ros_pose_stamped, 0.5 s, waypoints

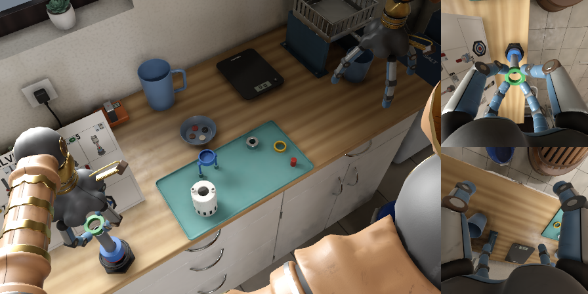R 424 -421 217, 0 0 -100, 64 77 0, 195, tips 0 -110 179, 109 0 179, 0 109 179, -109 0 179. L 636 407 232, 0 0 -100, -88 -47 0, 41, tips 0 31 178, 29 0 179, 0 -29 179, -31 0 179. Camera 131 458 1050, 43 -39 -81, -72 -69 -5
right_pose: {position: {x: 0.4242, y: -0.4211, z: 0.2170}, orientation: {x: -0.341, y: -0.940, z: -0.002, w: 0.001}}
right_gripper: {position: 0.1954}
right_thumb: {thumb_x: 0.0000, thumb_y: -0.1096, thumb_z: 0.1789}
right_index: {index_x: 0.1094, index_y: 0.0000, index_z: 0.1790}
right_middle: {middle_x: 0.0000, middle_y: 0.1094, middle_z: 0.1790}
right_ring: {ring_x: -0.1094, ring_y: 0.0000, ring_z: 0.1790}
left_pose: {position: {x: 0.6358, y: 0.4066, z: 0.2317}, orientation: {x: 0.858, y: -0.514, z: 0.001, w: 0.001}}
left_gripper: {position: 0.0406}
left_thumb: {thumb_x: 0.0000, thumb_y: 0.0313, thumb_z: 0.1779}
left_index: {index_x: 0.0294, index_y: 0.0001, index_z: 0.1792}
left_middle: {middle_x: -0.0001, middle_y: -0.0289, middle_z: 0.1786}
left_ring: {ring_x: -0.0309, ring_y: 0.0003, ring_z: 0.1789}

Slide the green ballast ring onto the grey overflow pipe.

right_pose: {position: {x: 0.4243, y: -0.4213, z: 0.2168}, orientation: {x: -0.341, y: -0.940, z: -0.002, w: 0.001}}
left_pose: {position: {x: 0.6362, y: 0.4088, z: 0.2134}, orientation: {x: 0.859, y: -0.513, z: -0.001, w: 0.003}}
left_gripper: {position: 0.0259}
left_thumb: {thumb_x: 0.0000, thumb_y: 0.0206, thumb_z: 0.1728}
left_index: {index_x: 0.0098, index_y: 0.0001, index_z: 0.1696}
left_middle: {middle_x: -0.0001, middle_y: -0.0111, middle_z: 0.1699}
left_ring: {ring_x: -0.0121, ring_y: 0.0004, ring_z: 0.1696}
